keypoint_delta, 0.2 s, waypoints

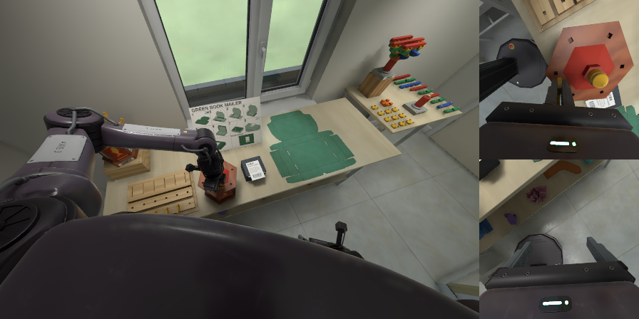R 293 684 48, 7 94 33, 97 0 -22, 110. L -100 665 268, 0 100 0, 24 0 97, 7. Base. Camera 873, 0 85 52, 100 0 0

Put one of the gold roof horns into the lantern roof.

R500500500 L530496534493501493508501505 B500500500
